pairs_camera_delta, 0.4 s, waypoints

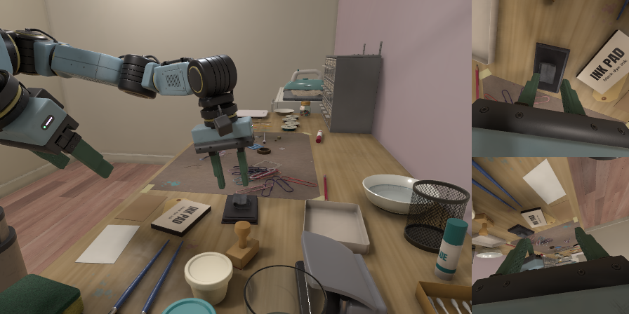R -229 10 434, 28 52 80, -91 -13 40, 82. L -5 48 595, 18 93 31, -98 13 17, 38. Camera 312, -2 -94 -33

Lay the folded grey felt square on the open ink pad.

R: position x=+0 y=+0 z=+0 | L: position x=-4 y=-16 z=-4 rotation rx=+0.0 ry=+0.0 rz=-0.1
